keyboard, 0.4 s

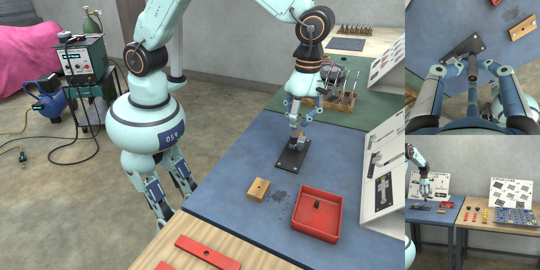R 250 366 603, 0 100 -1, -99 0 11, 20, tips 0 -18 147, 15 9 147, -16 10 147. Base. Camera 518, -2 55 83, 100 4 0

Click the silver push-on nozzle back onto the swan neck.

> z45 thumb 0 -25 0 index 23 14 0 middle -22 12 0
